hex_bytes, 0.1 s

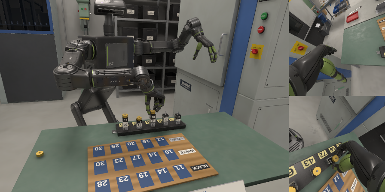R 53 370 806, 0 100 0, 69 0 73, 34, tips 15 23 124, 24 72 125, 6 71 125, -10 40 65, -22 39 59. L 353 144 1060, 0 100 0, -71 0 70, 96, tips 15 12 123, 21 -106 124, 4 -106 125, -13 -107 122, -28 -104 102. Base. Camera 480, 1 34 94, 100 -3 0

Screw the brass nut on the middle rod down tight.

7FF7FC8008067FF820A6180080080080080080080080080080080080E7FD7FF80E800800800800800800000800800800800800800800800800800800800800800800800800800
